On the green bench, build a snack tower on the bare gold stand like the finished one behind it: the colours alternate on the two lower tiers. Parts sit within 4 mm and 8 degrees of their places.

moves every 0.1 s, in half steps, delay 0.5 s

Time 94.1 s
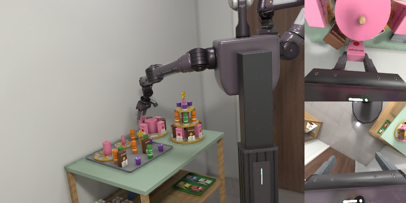C513 R672550729500600500400500499110e712482662 L466653782468592525439500420043e499564695

L503494497
hold
hold
L502496496
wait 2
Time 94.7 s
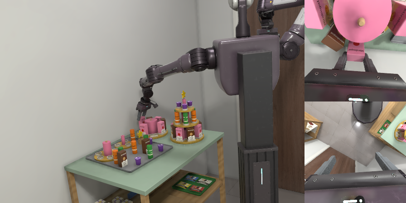C513 R672551729500600500400500499110e712482662 L467654782468592525439500421043e499564695

L502500496
L500502494
L500504497
L500506497
L503508497
L503508497
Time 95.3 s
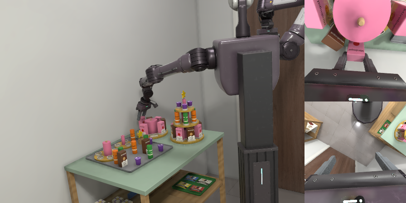C513 R672550729500600500400500499110e712482662 L466654782468592525439500421043e499564695

L503508497
L502506496
hold
hold
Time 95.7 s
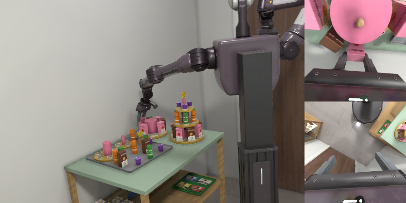C513 R672551729500600500400500499110e712482662 L466656782468592525439500421043e500564695

L503496497
hold
L503496497500500500510
hold
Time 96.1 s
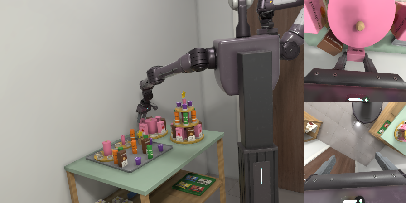C513 R672551729500600500400500499110e712482662 L466658782468592525439500421043e501566696

hold
hold
hold
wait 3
L503474497
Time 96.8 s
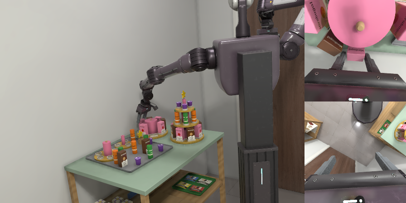C513 R673550729500600500400500499110e712482662 L466658782468592524439500421053e501566696

L502450496
L499438487500502500500e480468486
L499438477500508500500
L495454454499516498500
L491476428497524497491
L488494410497530497500
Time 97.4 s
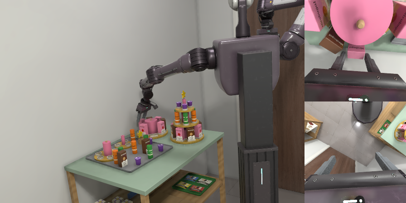C513 R672551729500600500400500499110e712482662 L466654782468592525439500421053e500565695

L488500401497534497500
L489504399497536497500
L489504399497536497500
L487504400495536497500
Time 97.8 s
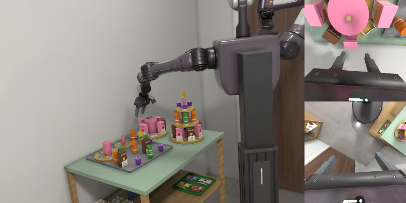C513 R673551729500600500400500499110e712482662 L465644775471592527432500426053e493558687

L487506400495536497500
L487506400496536498500
L486504396496536498500
L486504396496534498500
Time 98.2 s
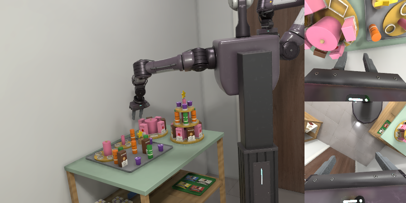C513 R672550729500600500400500499110e712482662 L461644751481593532414500449044e483549661

L487504397496534498500
L487504397494536500500e510470460
L486504398496536501500e511474464
L486506398496536501500e510474472
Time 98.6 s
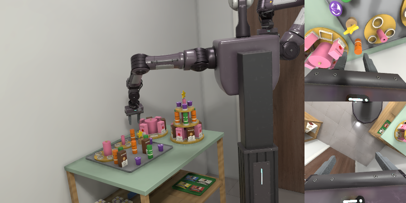C513 R672551729500600500400500499110e712482663 L458646729492594532403500475044e483539646

L486506396494536500500
L485504397496534501500
L486504396496534501500
L486504396496536501500
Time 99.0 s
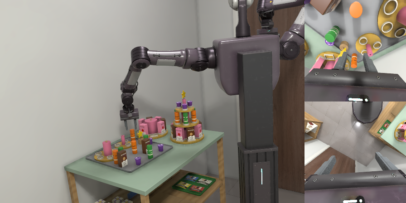C513 R673550729500600500400500499110e712482663 L455647709500595530400500498044e485532638

L486504396496536501500
L485504397496534501500
L484506400495534504500
L487504408497532503500
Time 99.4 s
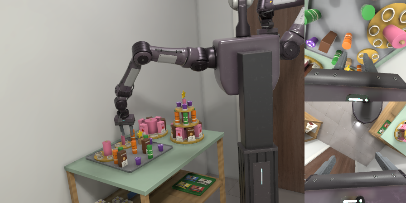C513 R672551729500600500400500499110e712482663 L451648686507596526403500525044e487526633

L490502421497526503500
L493502443497518503500
L497500466498512501500
L500500484
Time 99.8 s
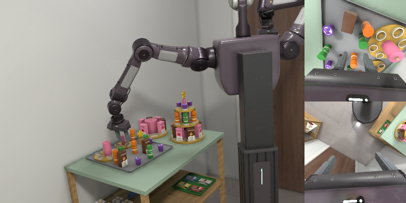C513 R672551729500600500400500499110e712482663 L446650661512597519415500553044e488522633

hold
hold
hold
L503498497
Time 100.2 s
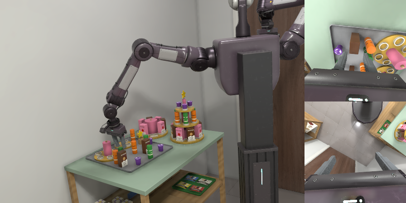C513 R672550729500600500400500499110e712482663 L444651648514598516425500566044e488522633

L503500497
L502512499
L502526499
L502534499500498500500
L502536499
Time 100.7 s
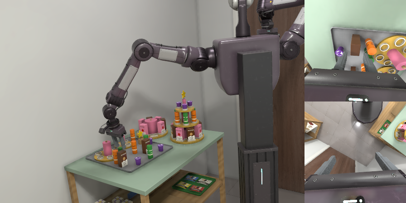C513 R672551729500600500400500499110e712482663 L444651648514598516425500566044e488523633

L502528499
L502516499501500502482
L503508497
hold
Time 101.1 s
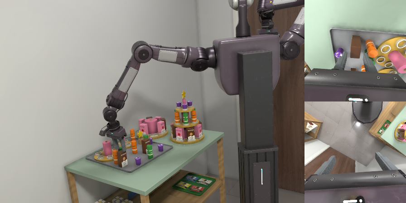C513 R673551729500600500400500499110e712482663 L444655648514598515425500566044e487525634

hold
hold
hold
hold
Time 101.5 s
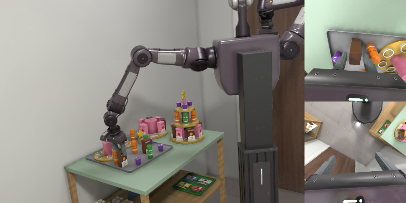C513 R672550729500600500400500499110e712482663 L444661648514598516424500565044e486530636

L502498499500500500496
hold
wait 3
L502500499
hold
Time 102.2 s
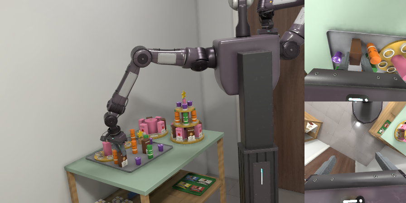C513 R673551729500600500400500499110e712482663 L444661648514598516424500565029e485531636

hold
L502478499
L502458499
L502456499
L504464499
L503478497
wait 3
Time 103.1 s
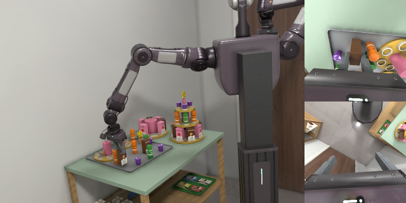C513 R672550729500600500400500499110e712482663 L444656648513598516424500565029e487525634

L502498499
L505488506500498500500
L512470516500496500500
L518448530500492500500
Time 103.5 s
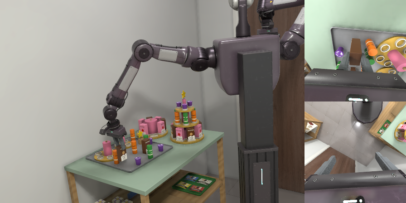C513 R673551729500600500400500499110e712482663 L444652648514598516424500565029e488524633

L525432547500490500500
L528428563500486500500
L532436573502484499500
L534454582502482499500
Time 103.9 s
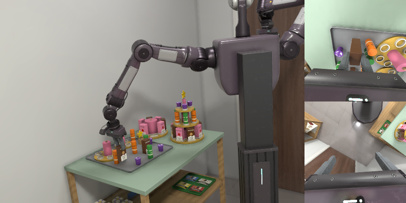C513 R672550729500600500400500499110e712482663 L445651649514598516424500564029e488521633

L535474592500482500500e502500496
L533488596500480500500e491514502
L531494600502480499500
L528496600502480499500
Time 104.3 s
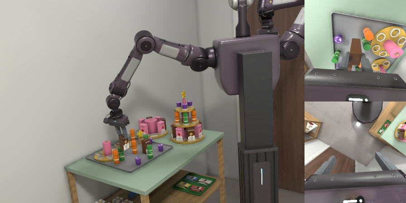C513 R673551729500600500400500499110e712482663 L450637661512598517418500557029e494510630

L526496600500478500500
L524494601501478502500
L521494601501480502500
L517496599502480499500
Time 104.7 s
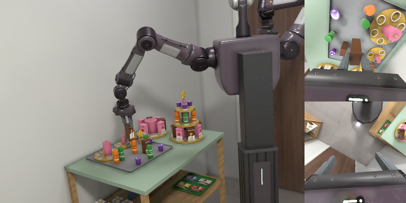C513 R672550729500600500400500499110e712482663 L457632681509598518410500544029e493512631

L514496599502480499500
L511496601501480502500
L507494603501478502500
L504494602500478500500
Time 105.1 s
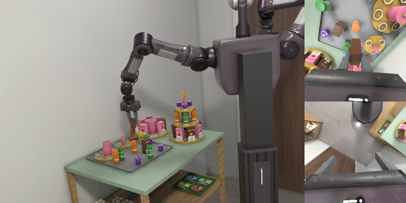C513 R672551729500600500400500499110e712482663 L462631704506598520404500529029e488519637

L501494602500480500500
L500496601501480502500
L499498599501480502500
L499504591500482500500
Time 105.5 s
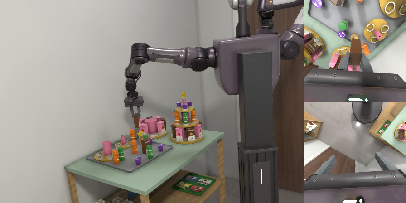C513 R672550729500600500400500499110e712482663 L465631727503598521401500514029e483534649

L499514575500486500500
L498534549500490503500
L497560524500494503500
L497574505501498502500
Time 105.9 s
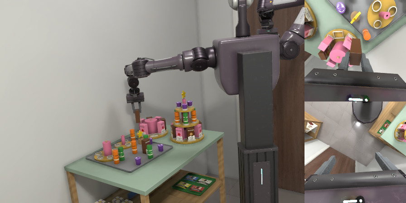C513 R672551729500600500400500499110e712482663 L465631750500598521400500498029e485555668

L500574497
L500560497
L503542497
L503520497
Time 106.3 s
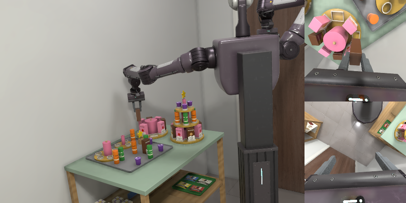C513 R673551729500600500400500499110e712482662 L464637765498598520401500488029e492563683

L503506497
hold
hold
hold
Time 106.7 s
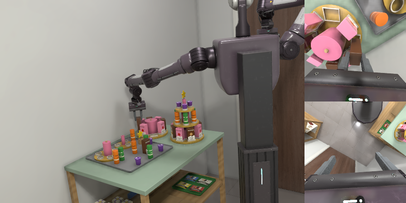C513 R672550729500600500400500499110e712482662 L464651766498598521401500488029e494567685

hold
hold
L503494495
hold
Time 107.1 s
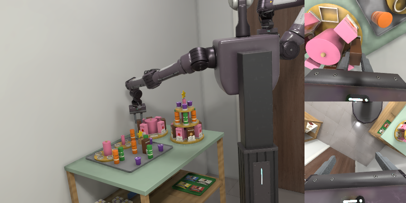C513 R673551729500600500400500499110e712482662 L464655766497598521401500488029e495568685

hold
hold
L503498497
L504502499
L505504496
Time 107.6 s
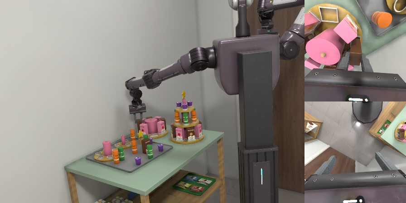C513 R672551729500600500400500499110e712482662 L464654765497598521401500488029e495568685

L505504496
L502506496
L503508497
L503506497
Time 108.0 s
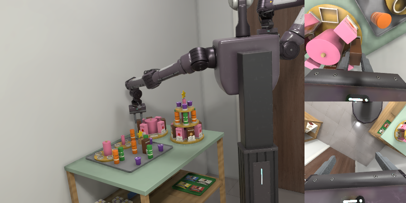C513 R672550729500600500400500499110e712482662 L464654765497598521401500488029e495568685

L503506497
L502504496
L503500497
hold
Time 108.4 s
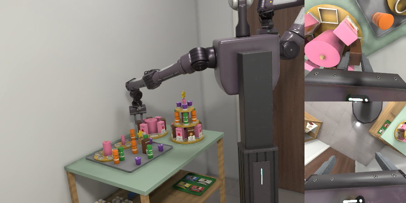C513 R672551729500600500400500499110e712482662 L464656765498598521401500488029e495569685

hold
hold
L503498497500500500510
hold
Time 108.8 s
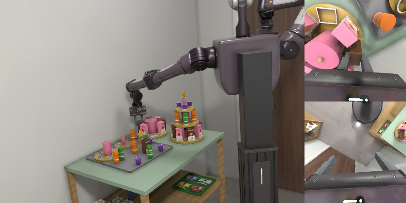C513 R672551729500600500400500499110e712482662 L464658765497598521401500488029e496570686

hold
hold
hold
L502496496
hold
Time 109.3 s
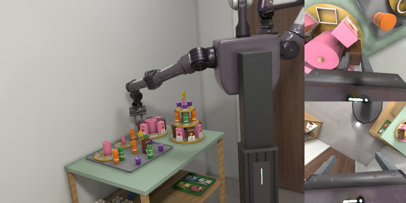C513 R672550729500600500400500499110e712482662 L464658765498598521401500488029e496570686

hold
hold
L503474497
L503450497
L503434492500504500500
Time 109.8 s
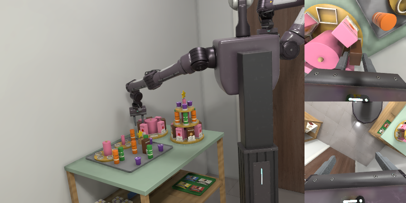C513 R673551729500600500400500499110e712482662 L464658765498598521401500488039e496570686

L506432482500512500500
L508450469497522500500
L511474458497532500523
L512492455497536500500
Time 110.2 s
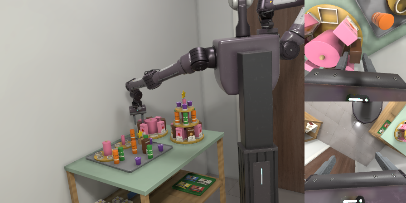C513 R672551729500600500400500499110e712482662 L464655765498598521401500488039e495569685

L512498455497536500500
L512502455496536501500
L510502454496536501500
L512502455497536500500
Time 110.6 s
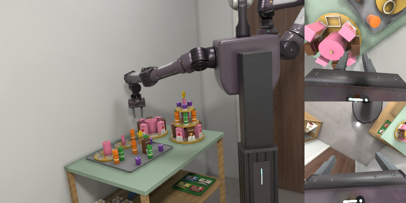C513 R673551729500600500400500499110e712482662 L465643760501598520400500504039e490563678

L512502455497534500500
L510504454497534503500
L509502455497536503500
L509502455498536501500
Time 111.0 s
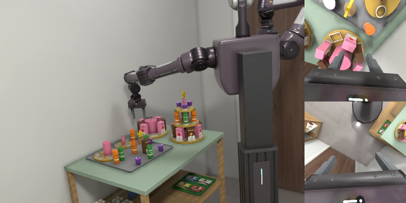C513 R672550729500600500400500499110e712482663 L467643751505599517404500528062e487561672

L509502455498536501500
L510504454497536503500
L512502455497536503500
L510502454498534501500
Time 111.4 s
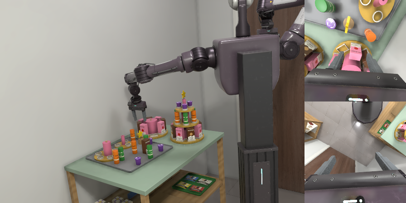C513 R672550729500600500400500499110e712482663 L469645741508599512417500556062e485556664

L509502455498534501500
L509502455497536503500
L509504455498536504500
L507502457500536503500
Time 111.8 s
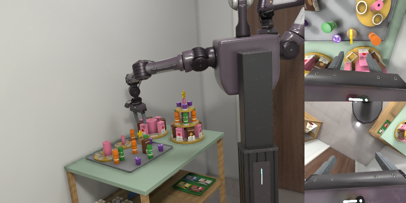C513 R672550729500600500400500499110e712482663 L470646732509599508433500574062e483551660

L509502455500536503500
L509502455500534503500e501478483
L509504455498534504500
L507502457500536503500
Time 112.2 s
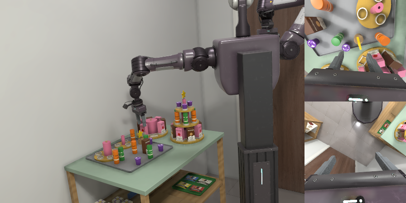C513 R672550729500600500400500499110e712482663 L472647723509600504455500589062e483545656

L507502457500536503500
L509502455500536503500
L509502455500536503500
L507502457501534504500
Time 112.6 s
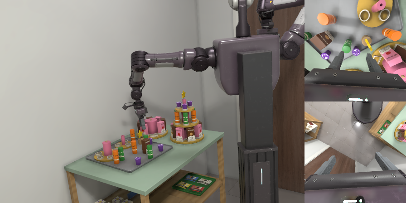C513 R673551729500600500400500499110e712482663 L473648713508600502481500598062e483538652

L507502457501534504500
L509502458500536503500
L509504458501536502500
L507504457503536503500
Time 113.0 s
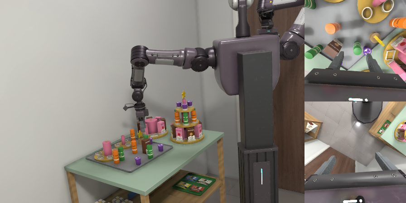C513 R672550729500600500400500499110e712482663 L474649704506600499509500600062e484532649

L506502458501534504500
L507502462500530503500
L507502468501526502500
L504500478501518502500
